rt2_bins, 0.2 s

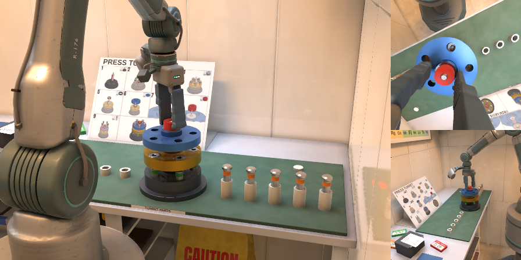R 487 90 191, 1 -1 -100, 41 91 0, 52. Base. Camera -405 -563 556, 80 50 -34, 53 -85 -1

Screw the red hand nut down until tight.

0 120 129 128 128 129 215 109 128 128 128
